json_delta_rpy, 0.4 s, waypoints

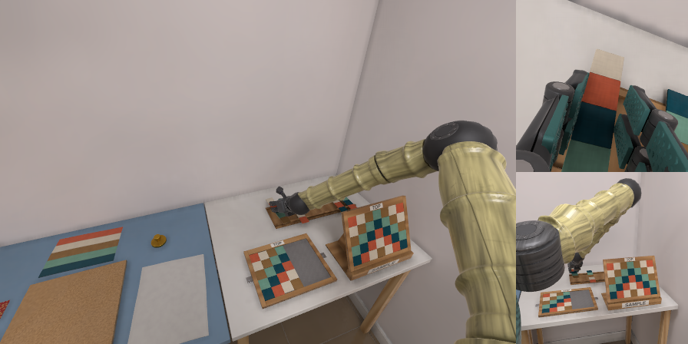R 910 -128 86, 70 27 -67, 36 -93 1, 37. Base. Camera 139 -4 802, 83 -3 -56, -4 -100 0

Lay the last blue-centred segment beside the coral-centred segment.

{"arm": {"position": {"x": -37.9, "y": -3.9, "z": 21.2}, "rotation": {"roll": -4.8, "pitch": 12.5, "yaw": 28.8}, "grip": 0.28}}
